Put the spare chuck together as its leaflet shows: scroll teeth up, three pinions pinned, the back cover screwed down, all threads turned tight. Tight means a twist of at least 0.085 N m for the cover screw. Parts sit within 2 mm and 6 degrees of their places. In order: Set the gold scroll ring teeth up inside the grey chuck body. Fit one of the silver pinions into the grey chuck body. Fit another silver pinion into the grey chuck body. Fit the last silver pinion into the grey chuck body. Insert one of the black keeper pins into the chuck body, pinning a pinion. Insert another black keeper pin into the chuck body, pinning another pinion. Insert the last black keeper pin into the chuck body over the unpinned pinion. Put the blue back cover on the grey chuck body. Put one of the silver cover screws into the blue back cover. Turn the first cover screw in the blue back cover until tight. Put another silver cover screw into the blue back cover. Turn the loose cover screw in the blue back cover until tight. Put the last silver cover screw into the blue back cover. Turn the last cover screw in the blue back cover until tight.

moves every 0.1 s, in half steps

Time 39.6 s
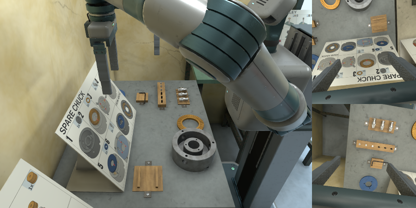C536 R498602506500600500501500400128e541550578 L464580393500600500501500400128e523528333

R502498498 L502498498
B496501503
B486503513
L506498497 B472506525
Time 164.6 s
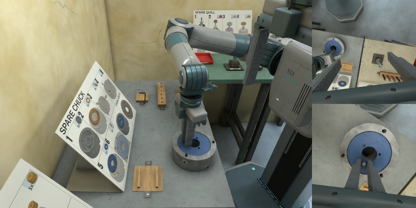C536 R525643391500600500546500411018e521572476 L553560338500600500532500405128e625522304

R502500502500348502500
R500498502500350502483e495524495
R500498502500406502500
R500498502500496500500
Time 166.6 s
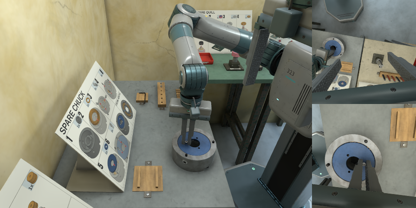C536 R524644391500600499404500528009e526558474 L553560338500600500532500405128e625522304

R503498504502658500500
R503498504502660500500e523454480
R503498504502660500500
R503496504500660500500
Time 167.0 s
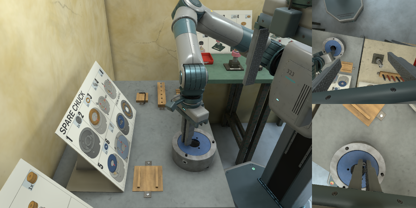C536 R524644391500600500460500592009e530550472 L553560338500600500532500405128e625522304

R503496504500660500500
R503496504500658500500e532448471
R503496504502658500500
R502496502502658500500
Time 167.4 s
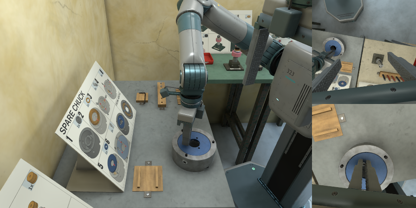C536 R524644391500600499545501589009e535541469 L553560338500600500532500405128e625522304

R502496502502630500500
R502496502500544500500
R502496502500450500510
R502496502500382500508
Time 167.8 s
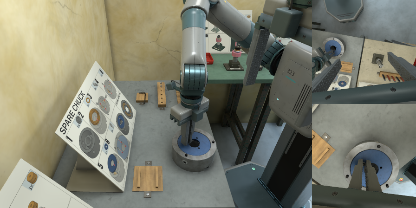C536 R525644391500600500576500564015e538538466 L553560338500600500532500405128e625522304

R500498502500352500500
R501500504500344500500
R500500502498342500500e467556523
R500498502498342500500
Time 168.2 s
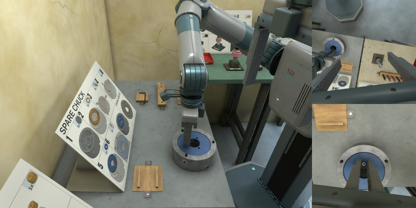C536 R525644391500600500504500600017e532546470 L553560338500600500532500405128e625522304

R502498502498340500500
R503498504500340500500
R502498502500340500500e475550512
R500498502500342500500
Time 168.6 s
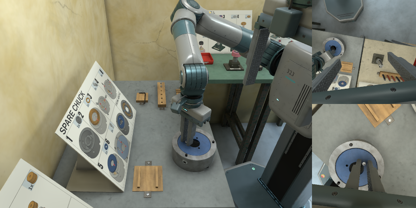C536 R525643391500600500425500566017e527554473 L553560338500600500532500405128e625522304

R500498502500342500500
R502498502500342500500e481546507
R502498502500340500500
R502498502500340500500e486538504
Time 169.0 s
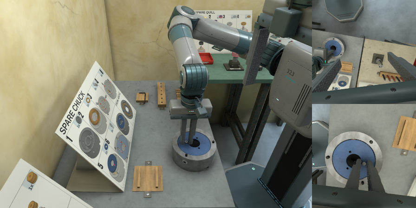C536 R525643391500600500401500485017e525561474 L553560338500600500532500405128e625522304

R502500502500340500500
R500500502500342500500
R500498502500342500500e488536504
R500498502500344500500
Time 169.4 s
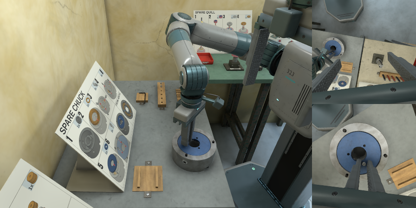C536 R524643391500600500449500414017e522567475 L553560338500600500532500405128e625522304

R502498502500346500500
R502500502500348500500e492530499
R502498502500348500500
R502498502500348500500
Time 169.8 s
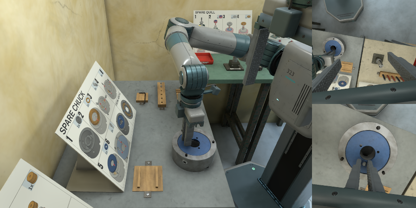C536 R524643391500600500531500405017e521571476 L553560338500600500532500405128e625522304

R502498502500348500500
R500500502500348500500e493528497
R500498502500352500500
R500498502500386500500
